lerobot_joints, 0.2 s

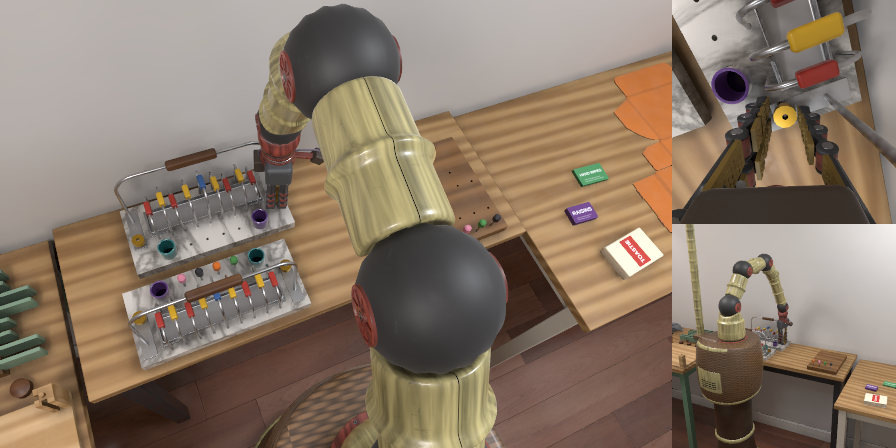R joints 0 36 40 77 3 24 -81, 634 10 32, 5 2 -100, 98 -20 5, 30. Torso joints 412. Base. Camera 85 142 1005, 40 -22 -89, -30 -95 10
{"j1.pos": -0.3, "j2.pos": 36.1, "j3.pos": 39.8, "j4.pos": 77.2, "j5.pos": 3.1, "j6.pos": 23.5, "j7.pos": -81.2, "grip.pos": 23, "t1.pos": 412.2, "forward.pos": 0.0, "left.pos": 0.0, "turn_left.pos": 0.0}

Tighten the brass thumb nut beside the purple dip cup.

{"j1.pos": -0.2, "j2.pos": 35.8, "j3.pos": 40.3, "j4.pos": 76.7, "j5.pos": 3.8, "j6.pos": 23.8, "j7.pos": -113.1, "grip.pos": 30, "t1.pos": 412.2, "forward.pos": 0.2, "left.pos": 0.0, "turn_left.pos": 0.0}
